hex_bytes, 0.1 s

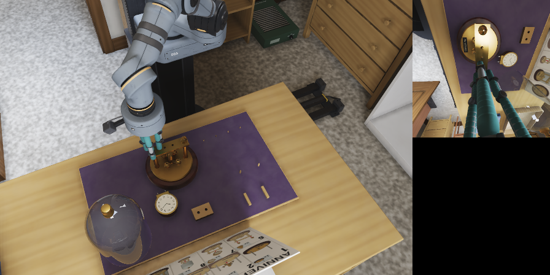R -148 831 499, 0 100 0, 91 0 -41, 25. Base. Camera 975, 0 84 54, 100 0 0

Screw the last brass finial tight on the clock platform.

800800800800800756C13800800800
